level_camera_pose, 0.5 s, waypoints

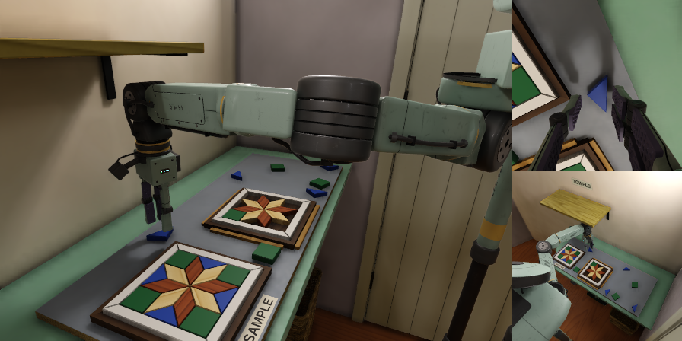R -195 344 591, 0 100 0, -65 0 76, 41. Base. Camera 1164, 1 37 93, 100 -2 0
R451586398500600500435500576041 B500500500

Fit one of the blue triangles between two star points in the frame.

R451593398500600500436500577023
